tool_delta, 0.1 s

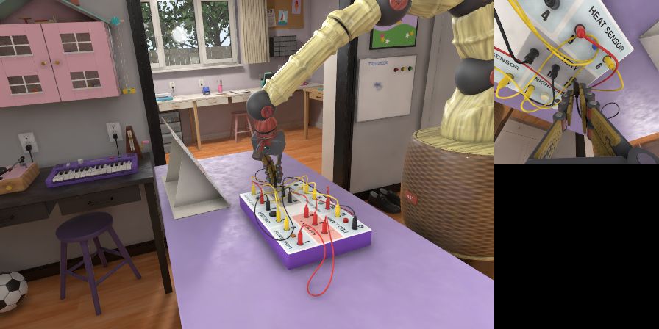R 70 391 944, 15 92 36, -91 -2 42, 10. Base. Camera 490, -2 34 94, 100 6 0

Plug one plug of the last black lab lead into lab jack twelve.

R509493496500500500495 B500500500
